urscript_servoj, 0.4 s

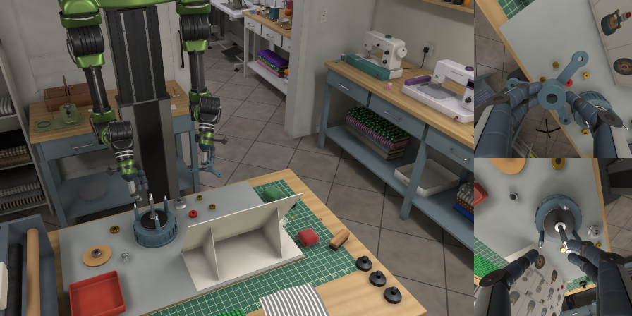R joints -3 4 119 -7 -84 -149, 530 -175 1081, 5 23 -97, -91 40 5, 44, tips 0 -31 145, 12 30 147, -12 30 146. L joints -12 0 125 14 -89 162, 464 110 1083, -3 2 -100, 82 -58 -3, 34, tips 0 26 145, 12 -25 147, -12 -25 146. Torso joints 780. Base. Camera 1696 -336 1971, -76 35 -55, 42 91 0
servoj([-0.0604, 0.0675, 2.0696, -0.1198, -1.4621, -2.6019]) # right
rq_move(167) # right
set_thumb([0.000, -0.031, 0.145]) # right
set_index([0.012, 0.030, 0.147]) # right
set_middle([-0.012, 0.030, 0.146]) # right
servoj([-0.2181, -0.0059, 2.1807, 0.2432, -1.5499, 2.8203]) # left
rq_move(187) # left
set_thumb([0.000, 0.026, 0.145]) # left
set_index([0.012, -0.025, 0.147]) # left
set_middle([-0.012, -0.025, 0.146]) # left
set_torso([0.780])
set_base([0.000, 0.000, 0.0000])

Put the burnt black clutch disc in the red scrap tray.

servoj([-0.1403, 0.0422, 2.1138, -0.1611, -1.4999, -2.5451]) # right
servoj([-0.2182, -0.0049, 2.1809, 0.2432, -1.5506, 2.8206]) # left
rq_move(217) # left
set_thumb([0.000, 0.012, 0.141]) # left
set_index([0.012, -0.015, 0.144]) # left
set_middle([-0.012, -0.013, 0.143]) # left
set_base([0.000, 0.000, -0.0002])
